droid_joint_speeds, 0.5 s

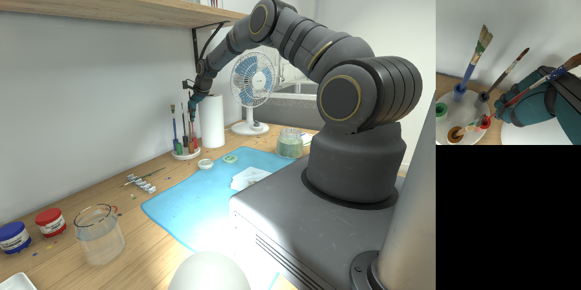R joints 15 53 14 61 -3 36 10, 671 -32 910, -8 25 -96, 97 -22 -14, 0, tips 12 33 105, 20 42 106, 6 46 105. Torso joints 545. Base. Camera -58 366 1128, 75 -54 -39, -60 -80 -6

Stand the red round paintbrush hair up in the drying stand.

[0.01, 0.02, 0.00, 0.05, 0.00, -0.07, -0.01, 1.00, 0.000, 0.000, 0.000, 0.000, 0.000, 0.000, 0.000, 0.000, 0.000, 0.000, 0.000, 0.000, 0.000]
